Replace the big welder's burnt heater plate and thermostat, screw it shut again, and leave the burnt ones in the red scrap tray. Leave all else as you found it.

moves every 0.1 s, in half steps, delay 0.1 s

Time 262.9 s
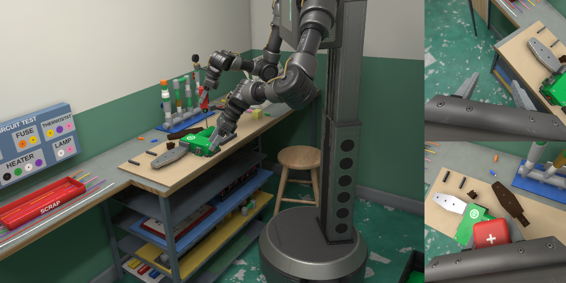C523 R474638699452588503506500600042e559615733 L486647587442581498498500600070e554577526

R500518500
hold
hold
R500518500
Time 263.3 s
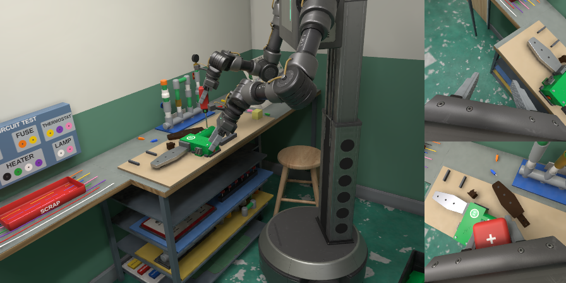C523 R474638699452588502504500600042e560615732 L486647587442581498498500600070e554577526

hold
hold
hold
hold
hold
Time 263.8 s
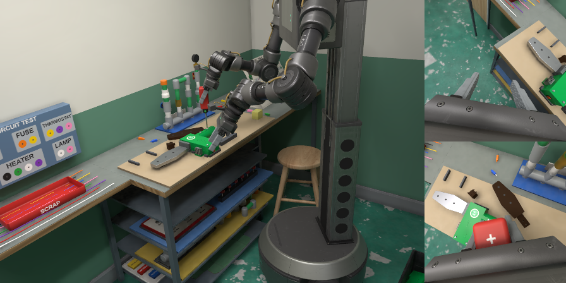C523 R474638699452588503504499600042e559615733 L486647587442581498498500600070e554577526

hold
R499510503
R499504503
R498502501499500498500
R500502500499494498500
R499502498499488498500
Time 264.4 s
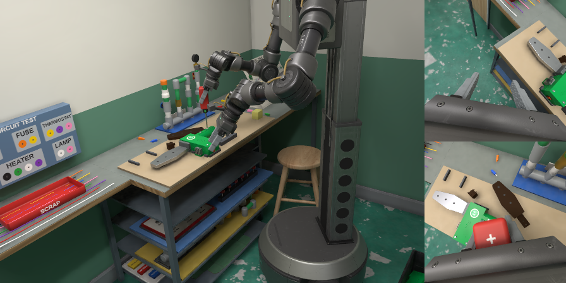C523 R474638699452588502503499600042e560615732 L486647587442581498498500600070e554577526

R501502497499486498500
R502502499499490498500
hold
hold
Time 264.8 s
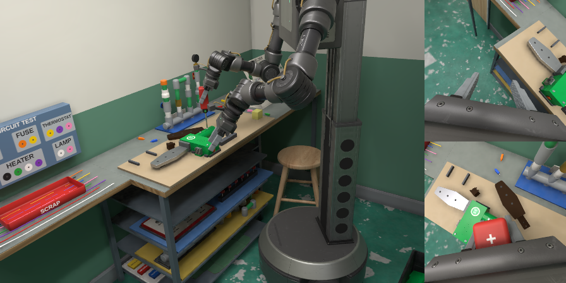C523 R474638699452588499497500600042e561615729 L486647587442581498498500600070e554577526

hold
R500480500
R503462505
R512460535499512503500
